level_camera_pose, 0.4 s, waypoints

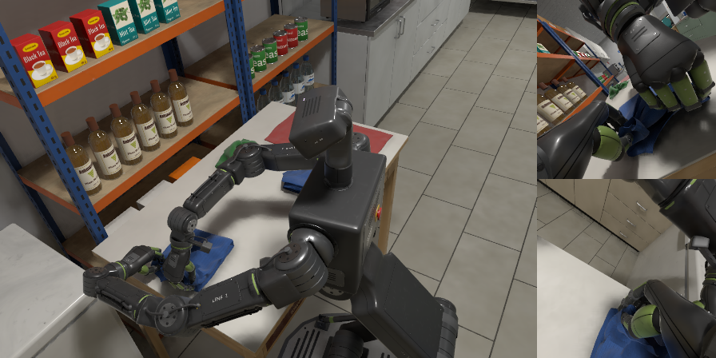R -329 1016 762, 20 96 22, -63 29 -72, 0, tips 17 47 121, 25 58 126, 4 55 125, -12 51 122, -28 53 109. L -444 1018 830, 23 90 37, -48 44 -76, 0, tips 17 -46 120, 20 -62 125, 4 -60 125, -12 -56 122, -28 -57 110. Base. Camera 1872, -6 64 77, 100 10 0
R418754441520596522437529428000t500500500i500500500m500500500r500500500l500500500 L389755457523590537452544424000t500500500i500500500m500500500r500500500l500500500 B500500500

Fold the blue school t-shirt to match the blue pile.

R418749441520596522438530428000t502524487i495479491m501491496r500499500 L389750458523590538452544424000t502478488i500520493m501510496r500502500
